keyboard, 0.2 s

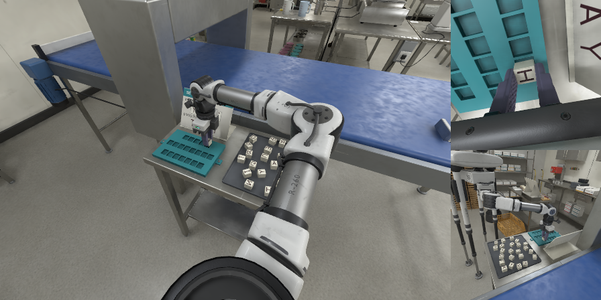R -70 515 557, 0 100 1, 43 -1 90, 25. Base. Head 2 46. Camera 559, 0 72 70, 100 0 0

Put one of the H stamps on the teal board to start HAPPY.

> f7 x25
